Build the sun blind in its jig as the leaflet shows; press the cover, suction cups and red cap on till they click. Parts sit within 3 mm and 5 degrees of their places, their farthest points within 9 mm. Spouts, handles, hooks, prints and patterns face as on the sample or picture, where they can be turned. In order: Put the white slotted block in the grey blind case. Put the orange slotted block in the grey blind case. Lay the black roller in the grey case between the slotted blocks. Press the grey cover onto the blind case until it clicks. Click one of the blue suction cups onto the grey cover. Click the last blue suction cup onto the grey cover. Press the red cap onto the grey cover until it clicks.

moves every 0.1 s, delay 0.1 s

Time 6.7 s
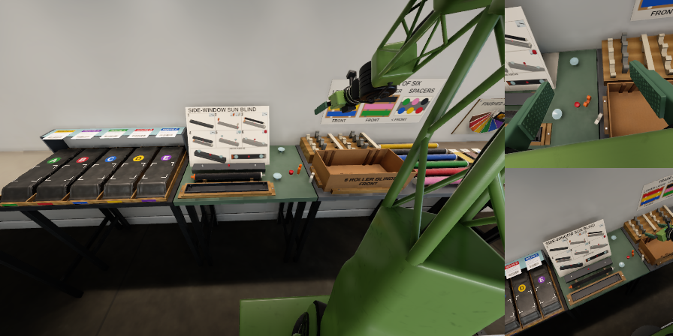C539 R582568433490563577598492519104e557467291

hold
B500498502
B500493507
B500486514
B500478521
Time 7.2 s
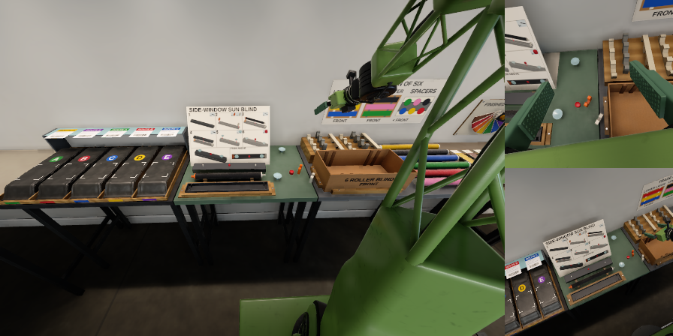C539 R582568433490563577598492519104e557467291

B499470527
B498463533
B498457540
B496452545
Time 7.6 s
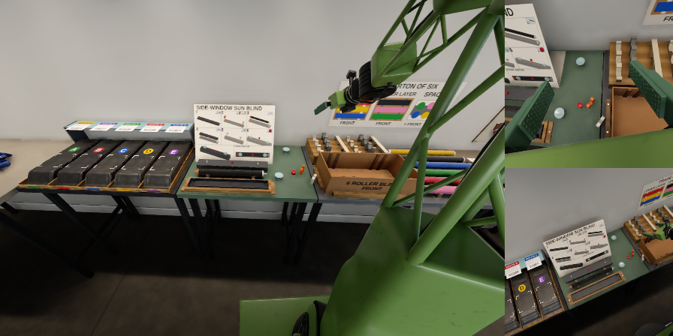C539 R582568433490563577598492519104e555467291

B493447549
B491442553
B488438557
B484435559
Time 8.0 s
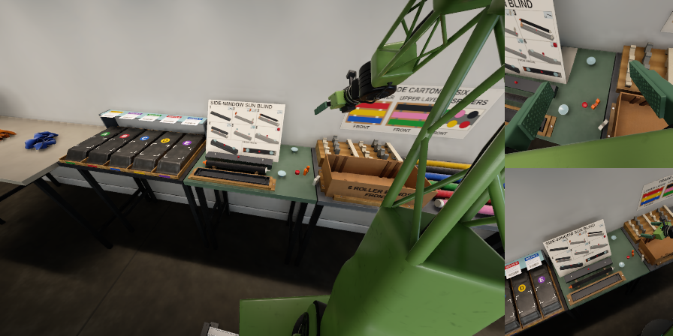C539 R582568433490563577598492519104e555467292

B481434561
B478433562
B474434562
B471436561
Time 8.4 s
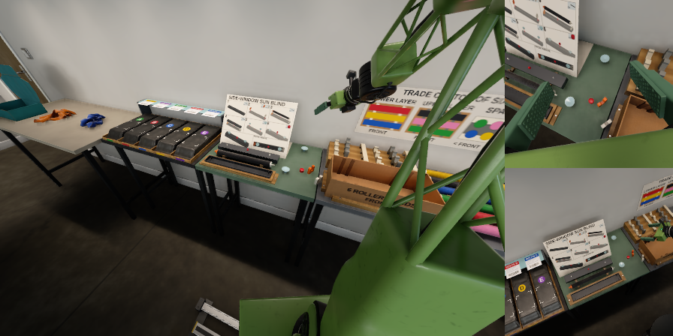C539 R582568433490563577598492519104e555467293

B469440560
B468444558
B468448556
B467453552
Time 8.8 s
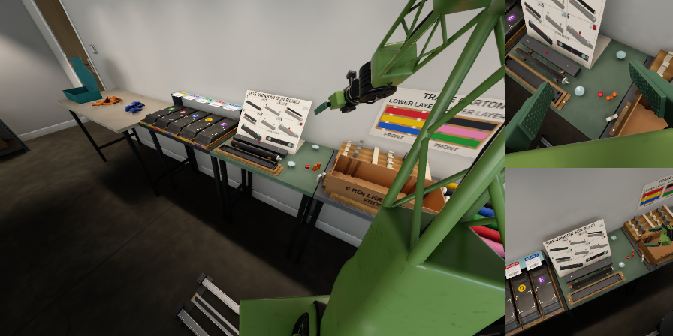C539 R582567433490563577598492519104e555467293

B468459547
B471465542
B474470537
B478476531
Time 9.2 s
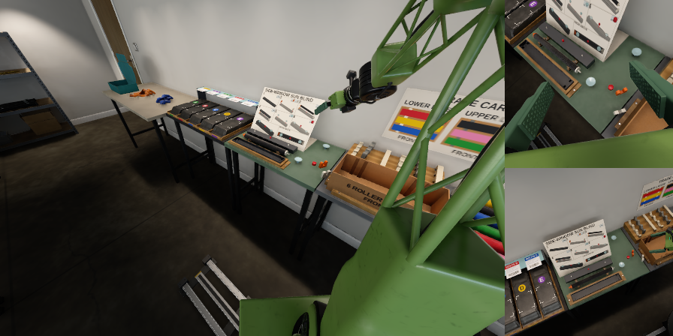C539 R582568433490563577598492519104e556467293

B482482525
B486487518
B491492511
hold
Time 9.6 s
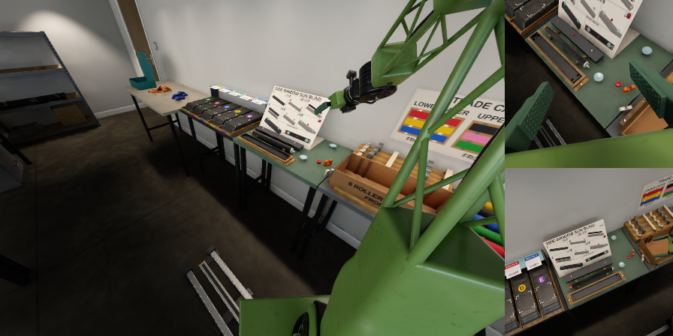C539 R582568433490563577598492519104e557467292

hold
hold
hold
hold
hold
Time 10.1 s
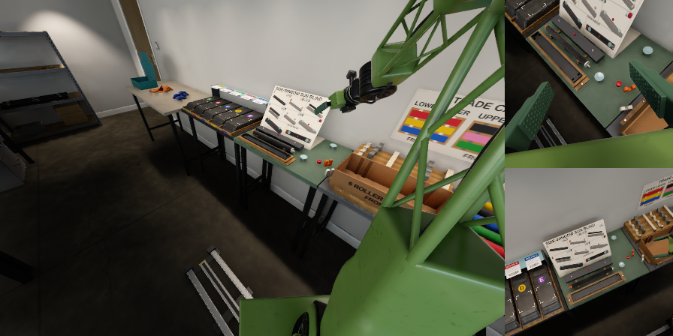C539 R582568433490563577598492519104e557467291

R502505501499503501500
R505512502498507502500
R507520503497511503500
R509524503496514504500
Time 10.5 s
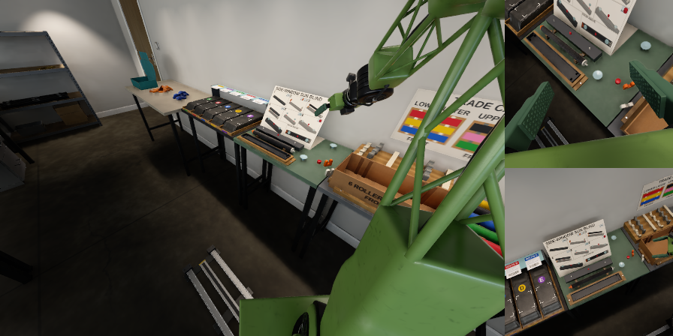C539 R583571434494564576599495512104e557467293

R511527504496516504500
R512529504495517504500
R511529503495517504500
R511529503496517503460
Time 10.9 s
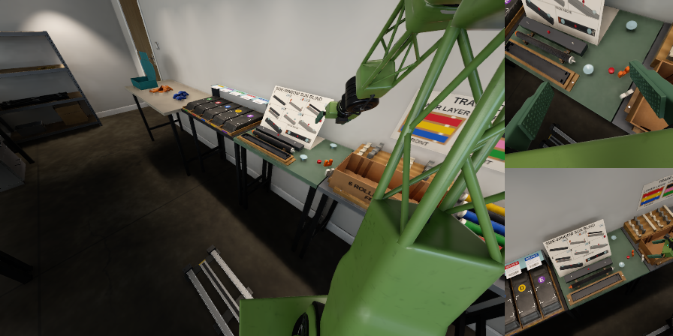C539 R589585435509570571599502485104e558469303

R512530503497518503460
R512530503497518502460
R512530503497517502460
R512530503497518501460
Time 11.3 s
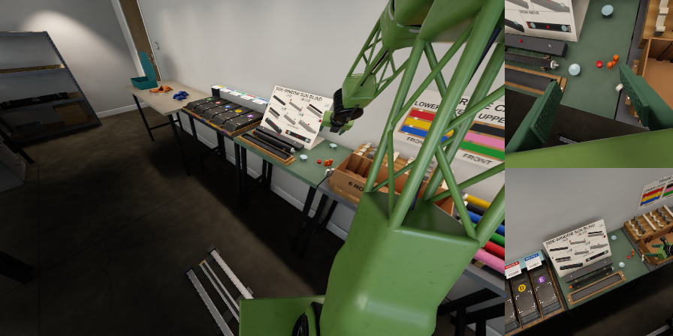C539 R593596437523573564592505462070e559472311

R513530502498518501461
R511530502498518500500
R512530502499518499500
R512531503499518499500
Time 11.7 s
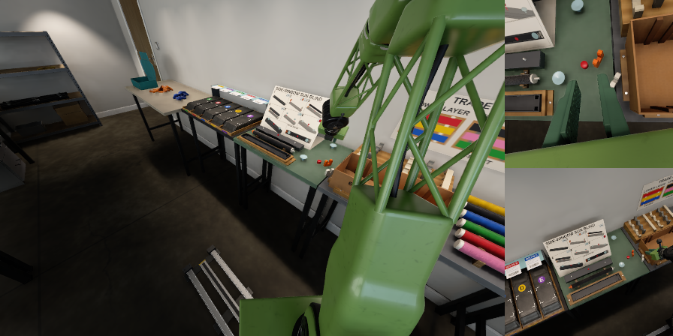C539 R599611438540575552577504436024e560478328

R512530502499518498500
R512529502499518497500
R512529502500518497500
R512530502501517496500
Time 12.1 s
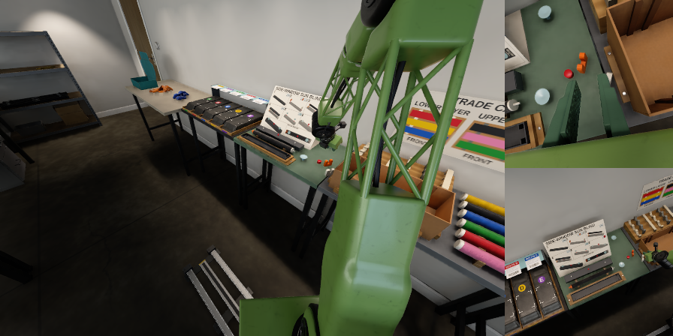C539 R605624439555574539556501417024e560486344

R512531502501517495500
R512531502501517495500
R511531502501517494500
R510530502502515494500
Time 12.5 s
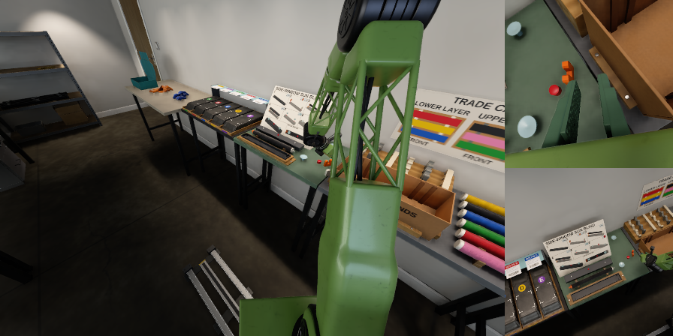C539 R610638440568569524533500406024e559497362

R507526502502511495500
R505520500501507497500
R502511500
hold
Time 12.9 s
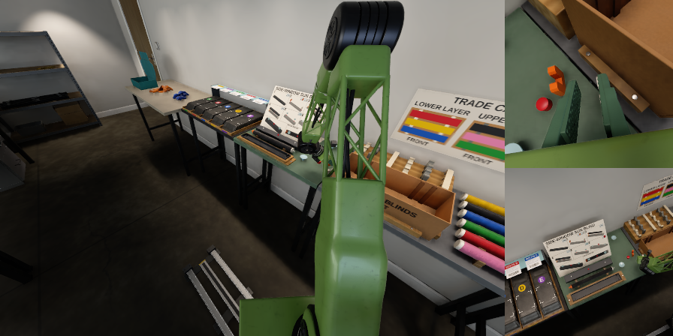C539 R612647440574565517522500403024e559505372

hold
hold
R504508496500501499500
R508516492
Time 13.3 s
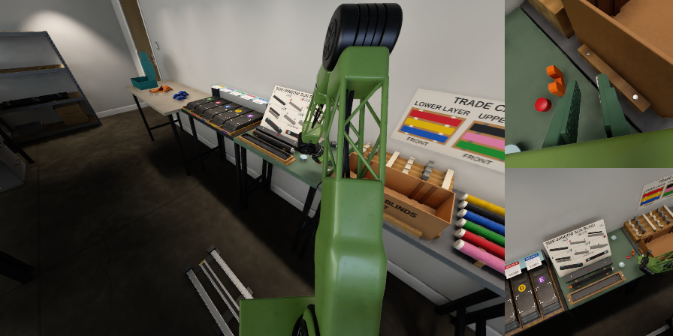C539 R612647440574565517522500402024e559505373

R508523493500501500500
R504524494
R501518498
R500510500500500500486
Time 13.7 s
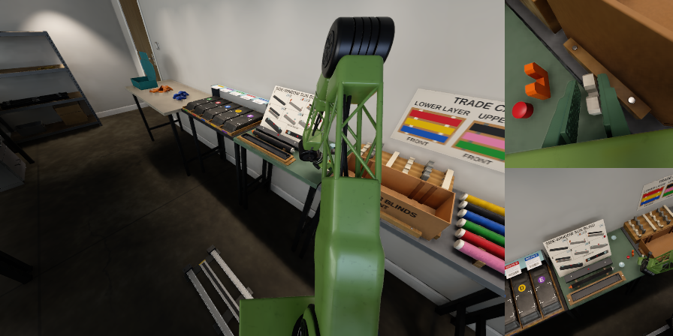C539 R615656437574565516521500402024e562510378

R500504500
R500502500
R500501500
hold
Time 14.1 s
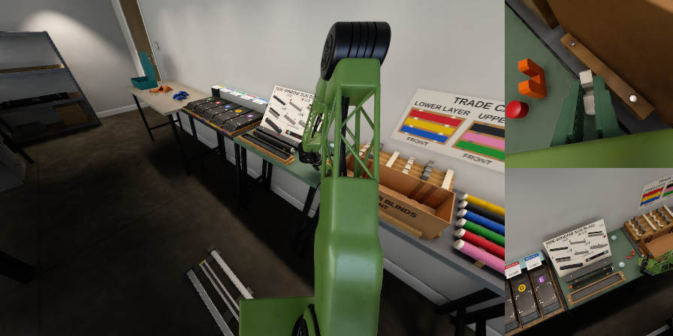C539 R615658437575565516521500402013e562512380

R500501500500500500496
hold
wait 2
R499491501
R495482503500499500500
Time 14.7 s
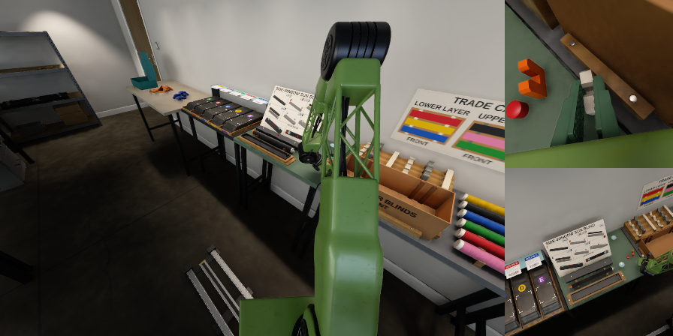C539 R615658437574565516521500402013e562511379

R484477510501495500500
R473480519502492501500
R464483525503490501500
R460487528504489501500
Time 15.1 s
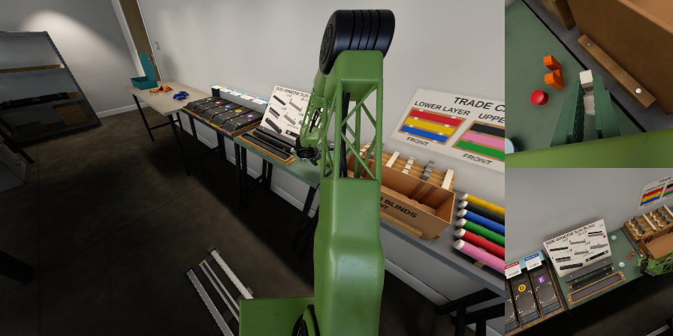C539 R607649443572565523529502404013e555505374

R457491530504488501500
R455492531504487502500
R453492531504486502500
R453493531504486502500
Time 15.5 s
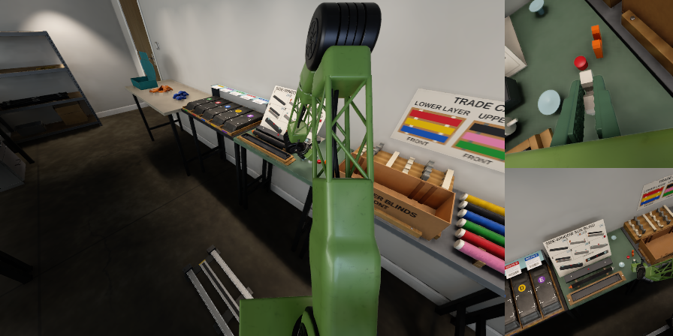C539 R587644456565564540546508411013e545504372

R454495531504487502500
R455497530504487503500
R458500528503488503500
R462504524502489503500
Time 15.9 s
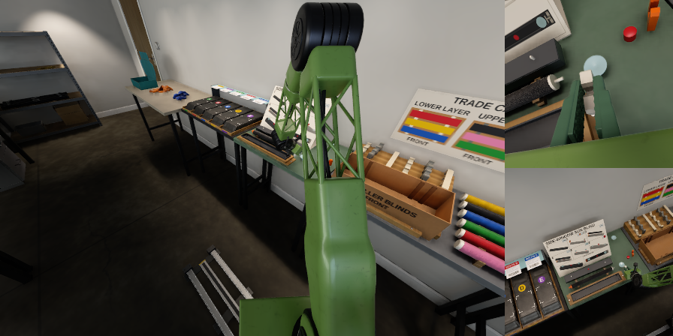C539 R570643468556564553560514421013e539505373

R474511517502492502500
R486514509
R495510504
R499503501500499500500
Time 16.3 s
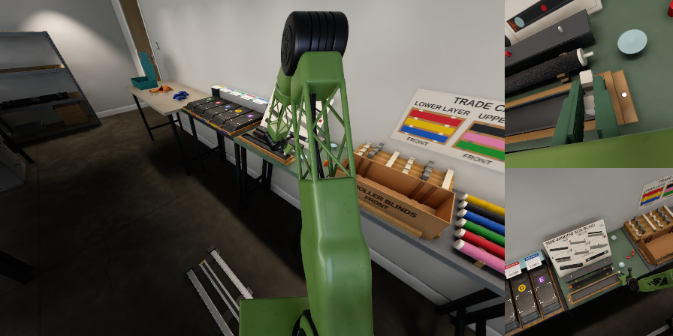C539 R558647476547564561568517429013e534508376

hold
hold
hold
R502502499
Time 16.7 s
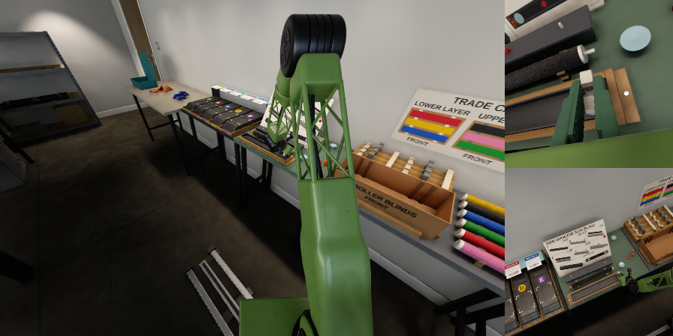C539 R557647476547564561569517429013e534509377

R502504498
R502505498
R502504498501501500500
R503503498
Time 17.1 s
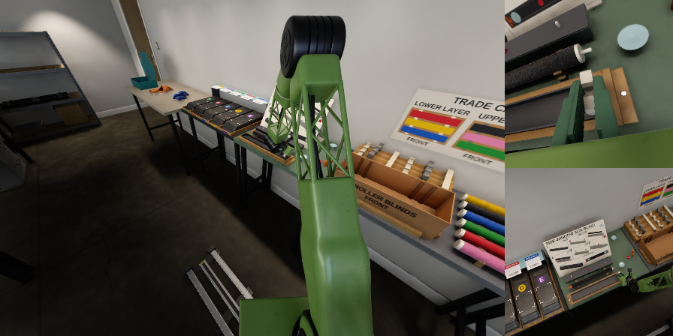C539 R558649475547564561568518429013e535509378

R502503498500500500500
R502504498
R500504499497500497500
R499504501495500495500
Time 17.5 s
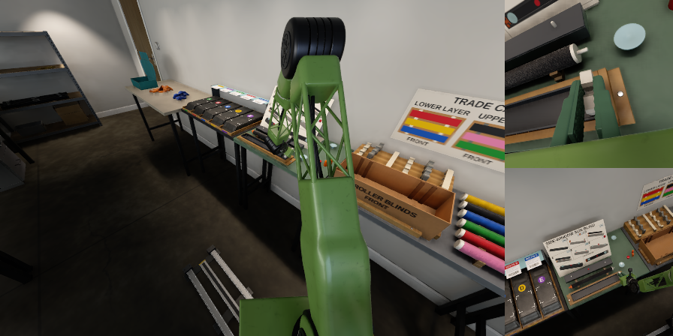C539 R559650475547563561568517429013e535510378

R498505501495500495500
R499505501495500496500
R499504501496500496500
R499504501496500496500
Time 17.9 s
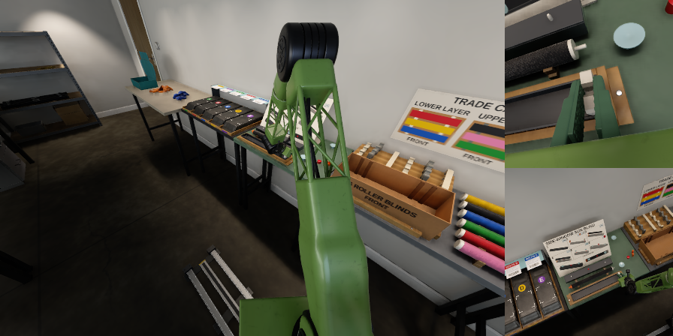C539 R559653475553564556569506428013e532513381

R499505501497500497500
R499505501498500498500
hold
hold
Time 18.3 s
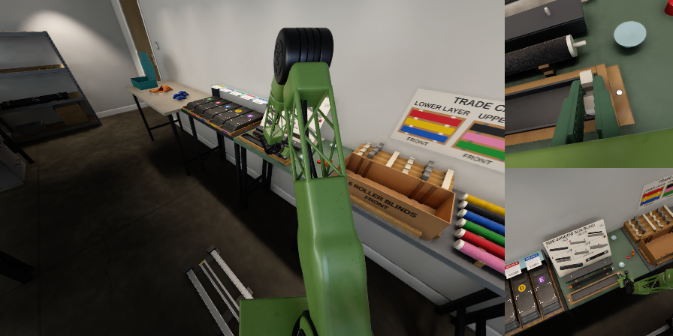C539 R558654475555564553569501428013e531514383

R500500500
hold
R500500500500500500512
hold
R500499500
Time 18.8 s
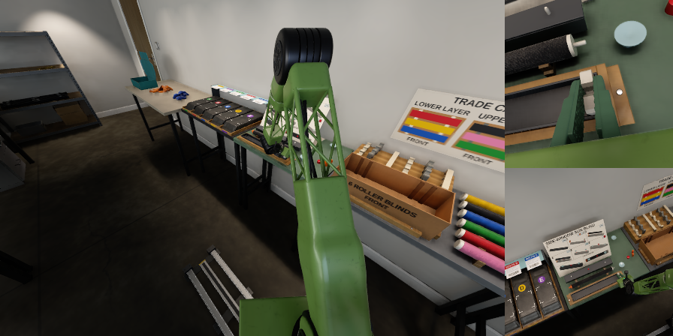C539 R558654475555564553569501428022e531514383

hold
R500498500
R500492500
R501483500
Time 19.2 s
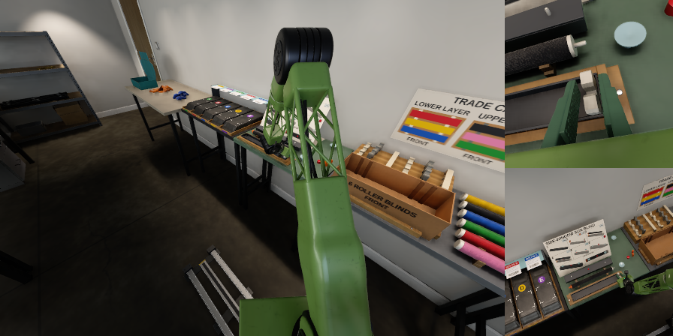C539 R558654475555564553569501428025e531514382

R512478497500503500500
R526479493499506500506
R537483491499508500500
R544489489499509500500
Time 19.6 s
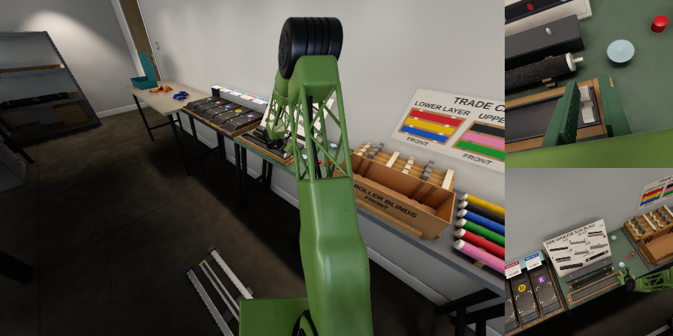C539 R564646474557565551566501425025e535509377

R549495488499510501500
R551496487500511501500
R552498487500511501500
R552499487499511500500
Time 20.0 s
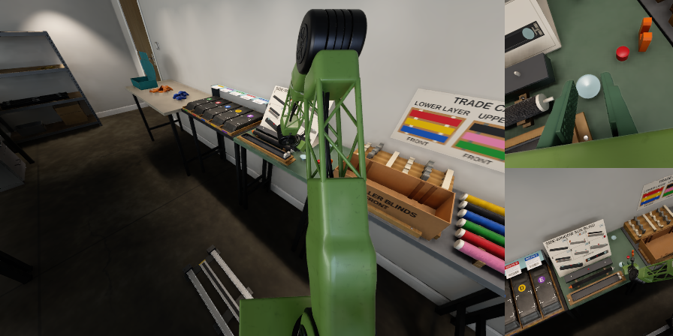C539 R587642468564566540553501415031e548506375

R551500487499512500500
R548501487499511501500
R546504488499510501500
R542507488500509500500
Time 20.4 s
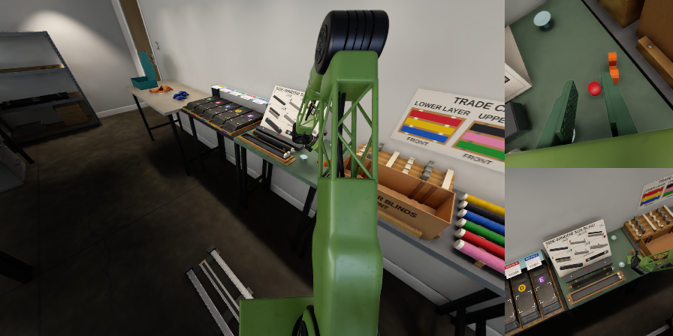C539 R609643462568567528538500407031e560508376

R530512492500507500500
R516514496500504500500
R507511499500502500500
hold
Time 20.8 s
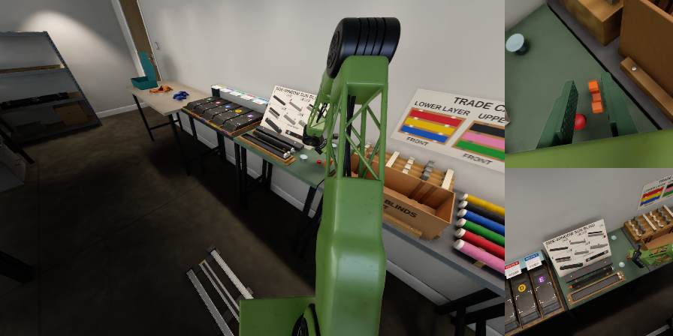C539 R620647459570568522530500405031e565510378

hold
R499500500
hold
R499506500
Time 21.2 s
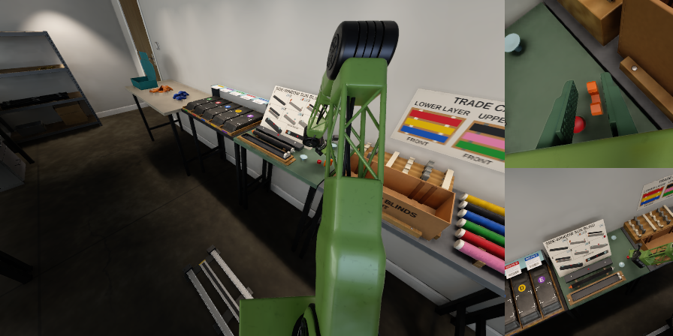C539 R621648459570568521529500404031e566511379

R499513500
R500518501
R500519500
R500516500
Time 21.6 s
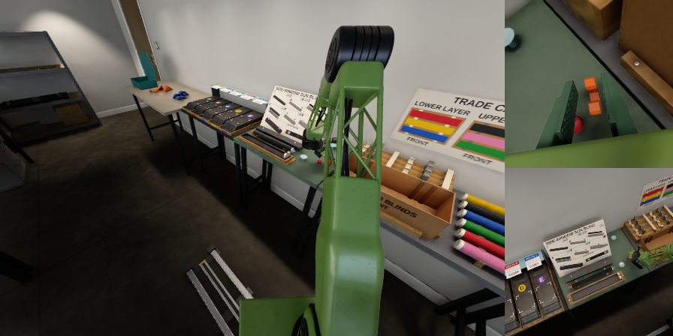C539 R620654459570568521529500404031e566515383

R500510500500500500479
R500505500
R500503500
hold
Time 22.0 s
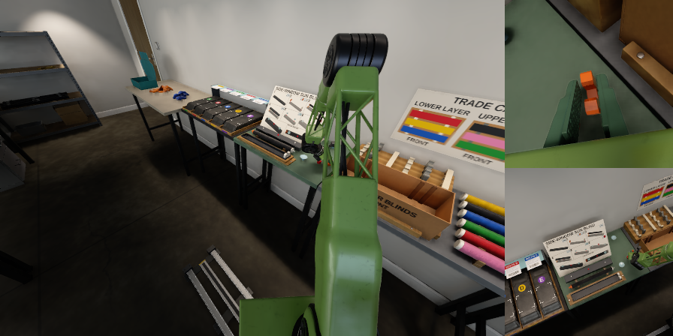C539 R620658459570568521529500404015e566517385

hold
R499492500
R496482502500500500496
R487475508500499500500
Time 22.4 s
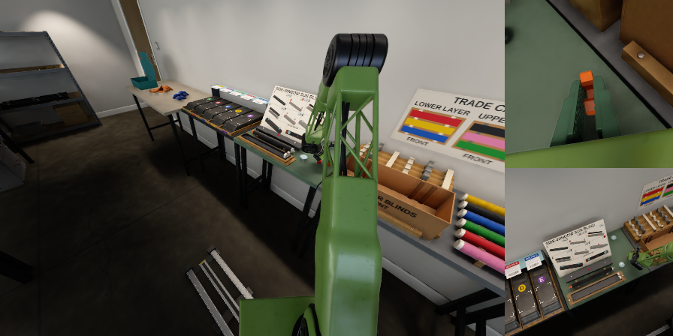C539 R620656459570568521529500404013e565515383

R477476516499497500500
R468481521499497499500
R462487525499496499500
R459492528498496499500
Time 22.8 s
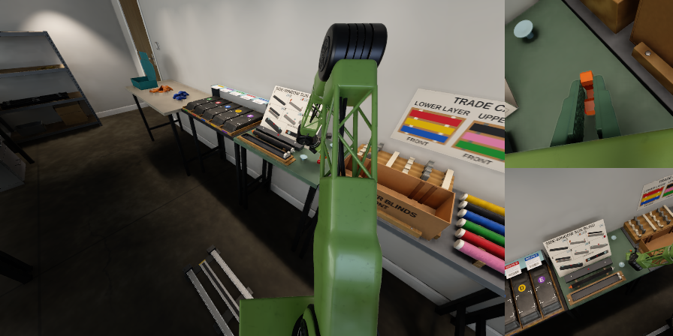C539 R611647465570568523532499405013e559512381

R457495529498495499500
R456498529499495499500
R455497529499495499500
R455497530499495500500
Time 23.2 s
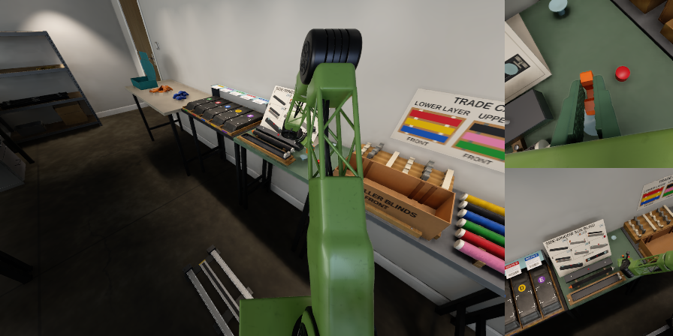C539 R592645478569567526538496408013e548515385

R456497530499495500500
R456498530499495499500
R455497530499495499500
R455497529499495499500
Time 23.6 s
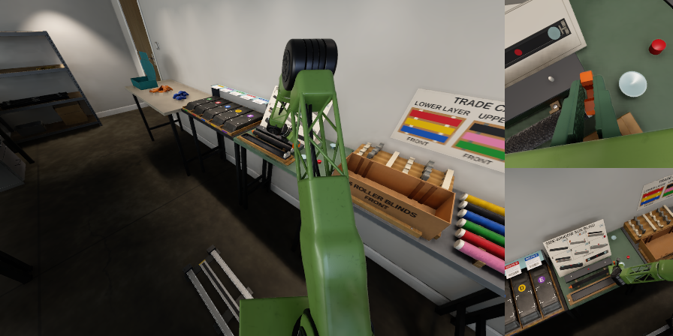C539 R573643491568567529545494411013e536521389

R456497529499495499500
R456497530499495499500
R455498530499495499500
R455497530499495499500
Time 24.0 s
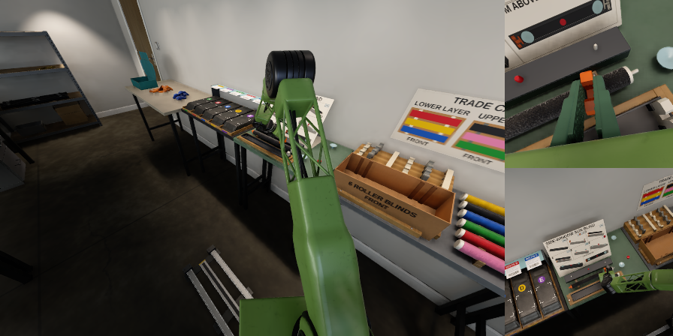C539 R553642504567567533551491414013e525528394

R456497529499495499500
R456497529499495499500
R455497530499495499500
R455497530499495499500
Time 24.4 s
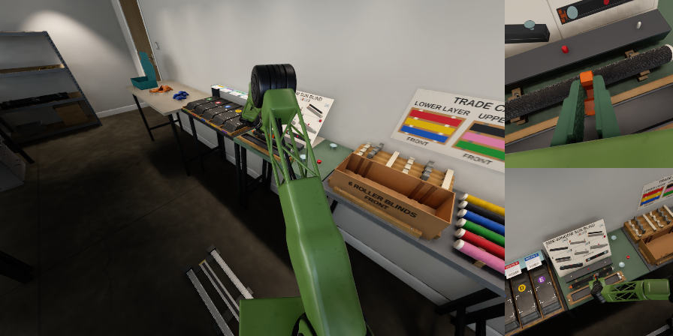C539 R531641518565567536558488419013e512540400

R456498530499495499500
R456498530499495499500
R456498529499495499500
R457500528499495499500
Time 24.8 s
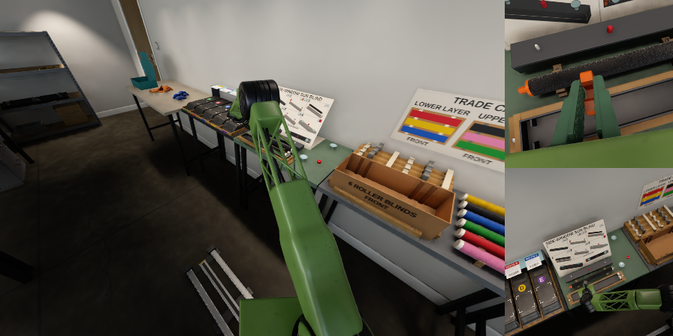C539 R511639532563567539563485424013e501553406

R460503527499495499500
R463509525500496499500
R468513521500497499500
R479517514500497499500
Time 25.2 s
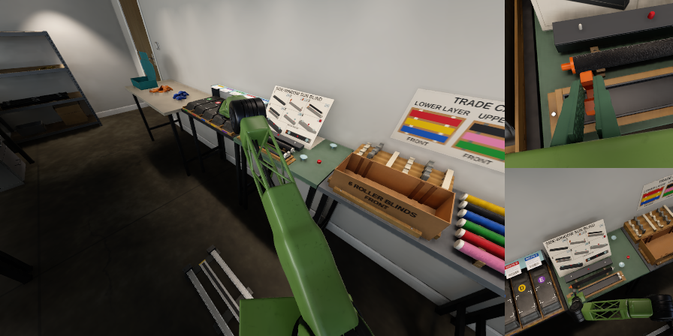C539 R494642543562567542567483428013e492572412

R491517506
R498510502
hold
R500501500
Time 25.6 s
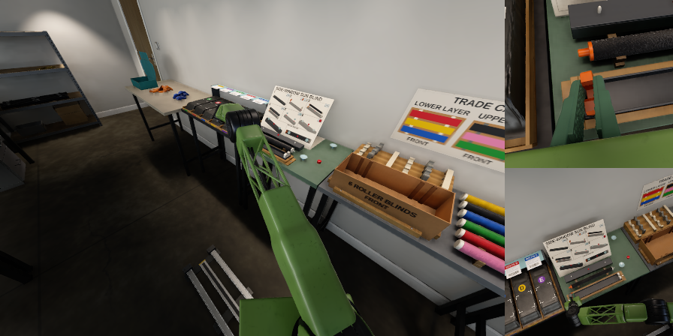C539 R490647546561566543569483429013e490576414

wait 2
R500502501
R499504502
R498505503
R498503502
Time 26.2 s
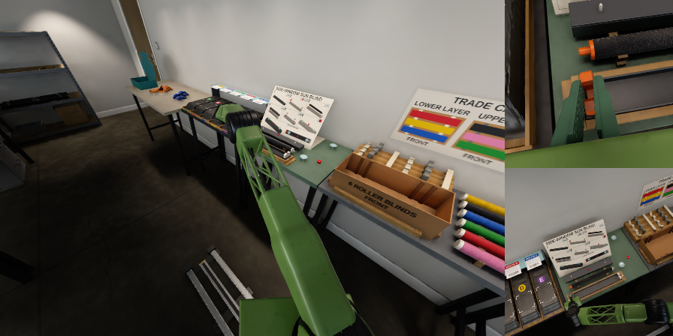C539 R490648546561566543569483429013e490578414

R498503502
R498503502
R498504502501500501500
R500503500503500504500
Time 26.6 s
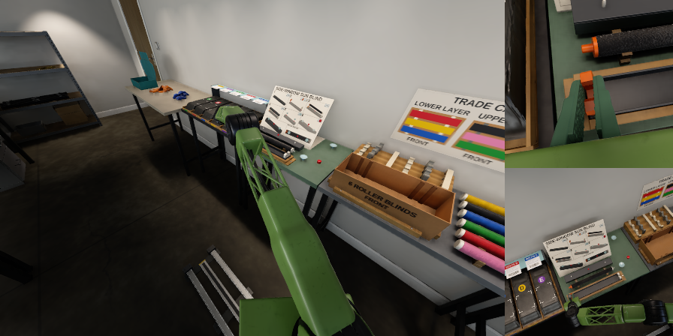C539 R489650547561566543569483429013e490580415

R501504499505500505500
R502505499505500505500
R501505498504500505500
R501505498504500504500
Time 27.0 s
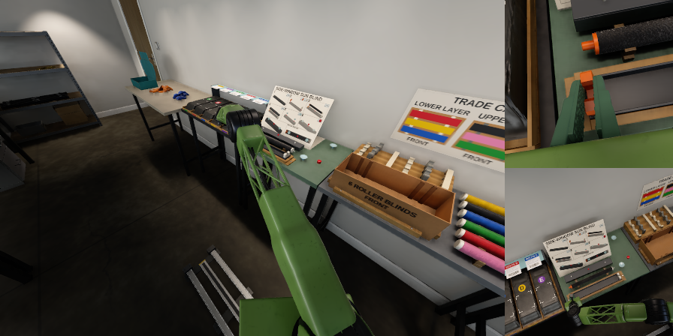C539 R489652547557567548569492428013e492574413

R501504499504500504500
R501505499
R501504499501500502500
R499503500501500501500
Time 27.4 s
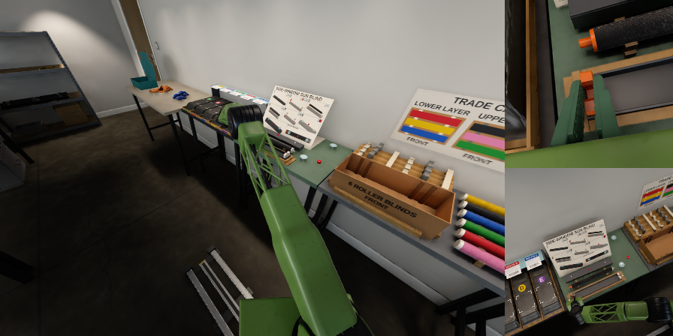C539 R490654546553568551570499428013e493571412

hold
hold
R500499500500500500512
hold
